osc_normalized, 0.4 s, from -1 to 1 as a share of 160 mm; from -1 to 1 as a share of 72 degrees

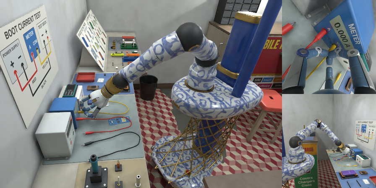R 676 -73 45, 66 -25 -71, 1 -94 34, 1, tips 0 -10 132, 5 3 130, -8 6 133. Base. Camera 741 640 622, -37 -74 -56, -91 42 5

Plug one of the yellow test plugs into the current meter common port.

[0.002, -0.004, 0.001, 0.000, 0.000, 0.000, 0.67, 0.000, -0.135, 0.053, 0.139, 0.077, 0.063, -0.138, 0.078, 0.067, -0.002, 0.000, 0.000]
